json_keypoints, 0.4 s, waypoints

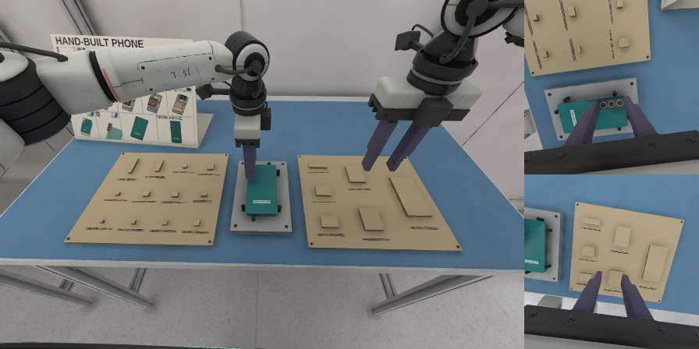R 450 -227 144, 0 0 -100, 2 -100 0, 40. L 514 43 59, 0 1 -100, 100 3 0, 52. Base. Head 2 50. Camera 147 2 455, 65 2 -76, 3 -100 0
{"right": {"points": [450.0, -227.0, 264.4, 449.6, -196.6, 144.5, 450.6, -256.6, 144.3]}, "left": {"points": [514.5, 42.3, 179.1, 549.9, 44.3, 58.9, 477.8, 42.5, 59.3]}, "base": [0.0, 0.0, 0.000], "head": [0.035, 0.865]}

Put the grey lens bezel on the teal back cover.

{"right": {"points": [450.0, -226.7, 264.5, 449.5, -196.3, 144.6, 450.6, -256.3, 144.4]}, "left": {"points": [514.8, 41.3, 175.2, 548.5, 41.6, 55.2, 481.3, 40.7, 55.1]}}
